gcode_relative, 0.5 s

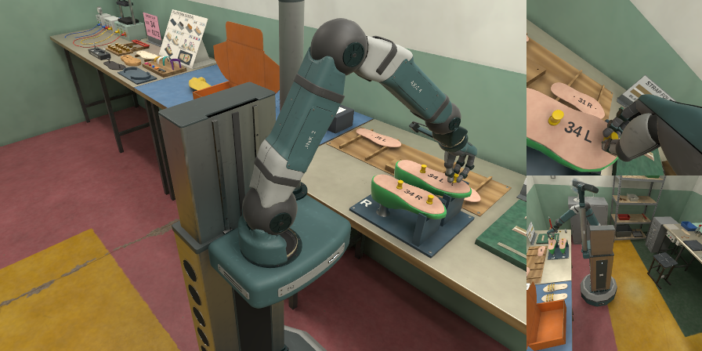R 199 534 141, 0 0 -100, 28 96 0, 3, tips 15 38 124, 24 54 125, 6 58 126. Base. Camera 558 -409 748, -65 52 -55, 64 77 -4

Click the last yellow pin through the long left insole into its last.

G91 G1 X-1.3 Y-0.1 Z-6.8 A0.0 B0.0 C0.0 S0.0
M100 (thumb) 0.9 0.5 0.3
